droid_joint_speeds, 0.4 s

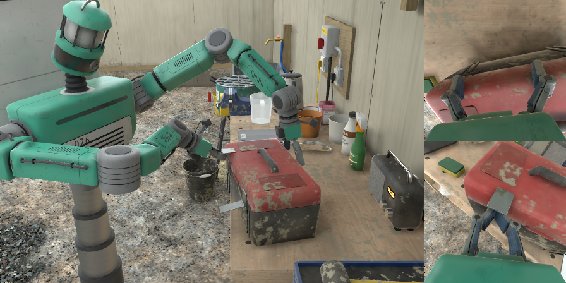R joints 89 -12 83 97 37 55 -110, 388 297 1044, 42 70 -58, 85 -52 0, 0. L joints 129 33 28 84 -59 -58 69, 606 412 1040, 12 11 -99, 66 -75 0, 114. Torso joints 369. Base. Camera 1018 -780 1630, -49 78 -39, 86 52 -4

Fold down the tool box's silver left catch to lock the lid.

[-0.04, 0.10, -0.05, 0.33, -0.21, 0.23, 0.27, 1.00, -0.10, -0.01, 0.03, -0.21, 0.05, -0.04, -0.18, 0.01, 0.000, 0.000, 0.000, 0.000]
